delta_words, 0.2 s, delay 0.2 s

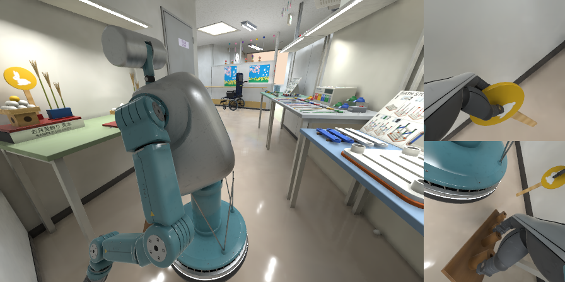R -396 729 800, -18 90 40, 10 43 -90, 78, tips 15 3 125, 22 97 127, 5 95 126. L -397 693 287, 8 98 17, 56 -18 81, 3, tips 16 -37 125, 22 -55 126, 4 -56 125. Base. Camera 1036, -1 37 93, 100 1 0

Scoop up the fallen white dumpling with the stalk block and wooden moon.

R right 1 up 40 tipaway 0 close 15t501517500i499496501m501491499 L right 1 up 40 tipaway 0 close 3t503479492i498515494m501507497 B500500500
